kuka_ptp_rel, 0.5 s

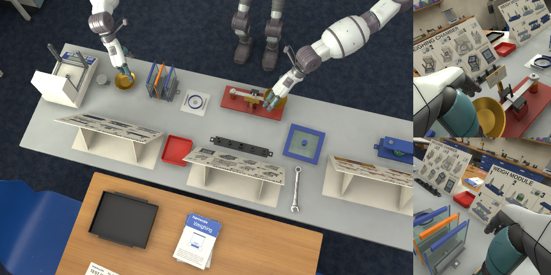R joints 101 69 -78 83 107 -51 -9, 786 -457 171, -10 27 -96, 94 34 0, 74, tips 21 -6 154, 21 122 155, 8 54 93. L joints 119 62 -105 108 73 -40 40, 739 224 147, -6 -20 -98, -95 32 -1, 119, tips 22 14 152, 30 -130 154, 5 -130 154. Torso joints 440. Base. Camera 1622 269 1933, -32 -15 -94, -28 96 -6

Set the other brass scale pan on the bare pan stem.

R: PTP_REL {A1 -6.64, A2 -1.07, A3 1.25, A4 -6.63, A5 1.00, A6 4.24, A7 -10.28}
R: GRIP(73.0)
